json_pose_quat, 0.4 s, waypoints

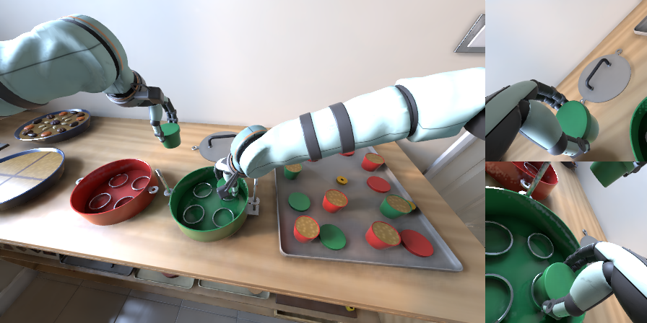R 503 74 53, 0 0 -100, 75 66 0, 53, tips 13 7 105, 18 72 105, 4 73 105. L 556 218 193, 0 0 -100, -100 1 0, 53, tips 12 -7 104, 18 -72 105, 3 -73 105. Base. Head 4 29. Camera 217 7 416, 72 6 -69, 7 -100 -2
{"right": {"position": [0.503, 0.074, 0.053], "rotation": [0.001, -0.412, -0.911, -0.002], "gripper": 0.053, "thumb": [0.013, 0.007, 0.105], "index": [0.018, 0.072, 0.105], "middle": [0.004, 0.073, 0.105]}, "left": {"position": [0.556, 0.218, 0.193], "rotation": [0.002, 0.703, -0.711, -0.001], "gripper": 0.053, "thumb": [0.012, -0.007, 0.104], "index": [0.018, -0.072, 0.105], "middle": [0.003, -0.073, 0.105]}, "base": [0.000, 0.000, 0.000], "head": [0.068, 0.504]}

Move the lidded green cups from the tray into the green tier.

{"right": {"position": [0.503, 0.073, 0.069], "gripper": 0.060, "thumb": [0.013, 0.003, 0.105], "index": [0.018, 0.076, 0.106], "middle": [0.004, 0.076, 0.106]}, "left": {"position": [0.538, 0.193, 0.157], "rotation": [0.002, 0.602, -0.799, -0.001], "gripper": 0.038, "thumb": [0.014, -0.024, 0.102], "index": [0.016, -0.062, 0.105], "middle": [0.003, -0.065, 0.104]}, "head": [0.068, 0.506]}
